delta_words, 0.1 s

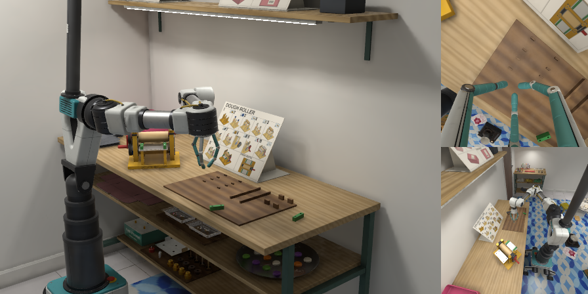R -72 765 2229, -1 100 1, 71 1 -70, 25, tips 0 -25 199, 14 8 199, -13 8 199. Base. Camera 1663, 0 29 96, 100 1 0

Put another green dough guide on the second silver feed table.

R right 28 down 9 near 80 cw 13 close 1t500499500i500500500m500500500 B500500500
